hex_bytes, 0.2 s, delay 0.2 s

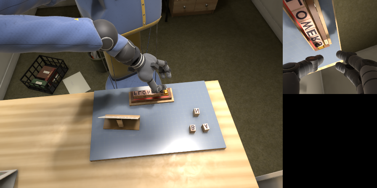R 72 644 464, 57 82 11, 21 -27 94, 28, tips 0 -26 177, 15 24 178, -15 25 178. Camera 1572, -4 85 53, 100 4 0

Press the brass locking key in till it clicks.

7F980B5837FF8007FF8AD8007F4801800800800800811800
